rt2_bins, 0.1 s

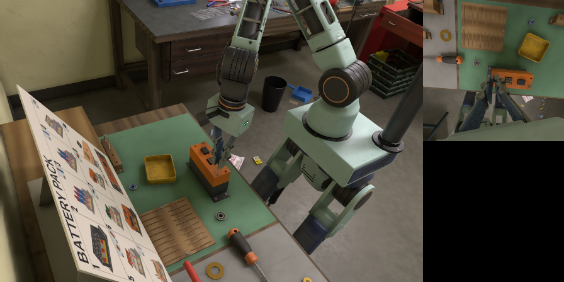R 383 -34 154, 2 -1 -100, 35 -94 2, 8. Base. Camera 790 469 795, -44 -60 -67, -85 51 11

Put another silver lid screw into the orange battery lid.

0 128 128 127 128 128 128 255 128 128 128
